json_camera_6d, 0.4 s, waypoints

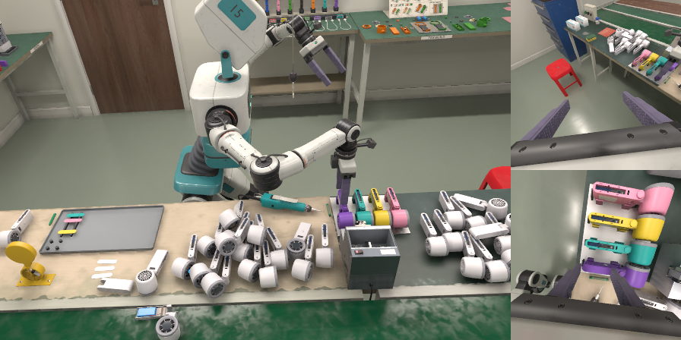R 303 81 1393, 6 79 61, 1 61 -79, 71. L 324 -383 1618, 63 77 10, -55 53 -64, 128. Base. Camera 1752, -6 -79 -61
{"right": {"position": [0.303, 0.081, 1.393], "rotation": [0.998, -0.057, -0.032, 0.009, 0.610, -0.793], "gripper": 0.071}, "left": {"position": [0.324, -0.383, 1.618], "rotation": [0.542, -0.350, -0.764, -0.554, 0.535, -0.638], "gripper": 0.128}, "base": [0.000, 0.000, 0.000]}

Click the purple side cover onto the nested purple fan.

{"right": {"position": [0.303, 0.076, 1.389], "rotation": [0.998, -0.057, -0.032, 0.009, 0.610, -0.792], "gripper": 0.071}, "left": {"position": [0.324, -0.383, 1.618], "rotation": [0.542, -0.350, -0.764, -0.554, 0.535, -0.638], "gripper": 0.128}, "base": [0.000, 0.000, 0.000]}
